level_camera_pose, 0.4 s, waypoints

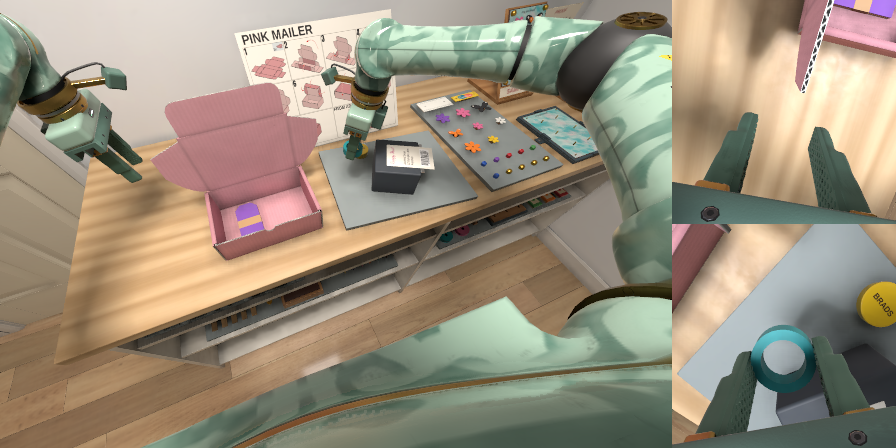R 41 397 472, -14 99 6, 29 -2 96, 42. L -386 343 352, 13 99 4, 37 -1 -93, 40. Base. Camera 523, 0 84 54, 100 0 0
R510599368486599506529498596042 L403586338513599504537499407040 B500500500

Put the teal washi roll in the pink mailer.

R498601350489599510566500575037 L403586338513599505537499407040
